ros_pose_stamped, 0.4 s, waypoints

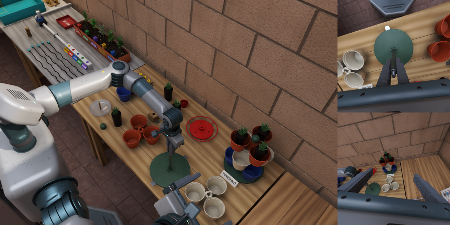R 410 -472 659, 80 18 -57, 1 -96 -29, 128. L 583 -52 188, 1 0 -100, -3 100 0, 15. Base. Camera 152 -647 1340, 37 53 -76, 84 -55 2
right_pose: {position: {x: 0.4095, y: -0.4725, z: 0.6588}, orientation: {x: -0.883, y: 0.059, z: -0.446, w: 0.133}}
right_gripper: {position: 0.1280}
left_pose: {position: {x: 0.5832, y: -0.0519, z: 0.1877}, orientation: {x: -0.017, y: 1.000, z: 0.000, w: 0.003}}
left_gripper: {position: 0.0150}
base: {forward: 0.0000, left: 0.0000, turn_left: 0.000}

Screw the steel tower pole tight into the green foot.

right_pose: {position: {x: 0.4091, y: -0.4727, z: 0.6589}, orientation: {x: -0.883, y: 0.059, z: -0.447, w: 0.133}}
left_pose: {position: {x: 0.5801, y: -0.0538, z: 0.1876}, orientation: {x: 0.464, y: 0.886, z: -0.001, w: 0.002}}
left_gripper: {position: 0.0000}
base: {forward: -0.0001, left: 0.0001, turn_left: 0.000}
